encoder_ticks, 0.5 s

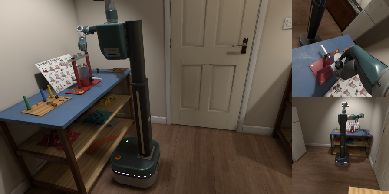R joints 97 55 -100 63 131 -100 -108, 533 -330 1059, 0 2 -100, -46 89 1, 24, tips 15 20 125, 15 74 125, 6 44 74, -10 41 66, -21 39 59. Torso joints 742. Base. Camera -495 1119 1349, 28 -86 -43, -96 -27 -7
3152,2675,910,2759,3539,909,821,24,15,20,125,15,74,125,6,44,74,-10,41,66,-21,39,59,742,0,0,2048

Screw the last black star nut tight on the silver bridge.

3151,2591,899,2688,3471,761,581,13,14,25,125,15,66,125,7,44,74,-10,41,65,-21,39,59,742,0,0,2048
